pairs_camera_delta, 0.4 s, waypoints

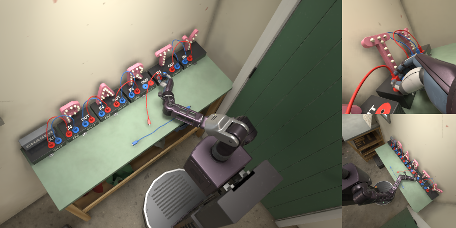R -59 -198 1603, -66 -55 51, 71 -68 19, 8, tips 16 33 103, 22 54 105, 6 54 105, -9 36 47, -18 36 43. Base. Camera 2285, 11 -41 -90

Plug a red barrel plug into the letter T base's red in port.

position x=+10 y=+12 z=-11 rotation rx=-1.1 ry=+0.0 rz=-0.4 grip=+6 thumb thumb_x=+0 thumb_y=-3 thumb_z=+0 index index_x=+1 index_y=+3 index_z=+0 middle middle_x=+0 middle_y=+3 middle_z=+0 ring ring_x=+0 ring_y=+0 ring_z=+0 little little_x=+0 little_y=+0 little_z=+0 | base forward=+0 left=+0 turn_left=+0.0
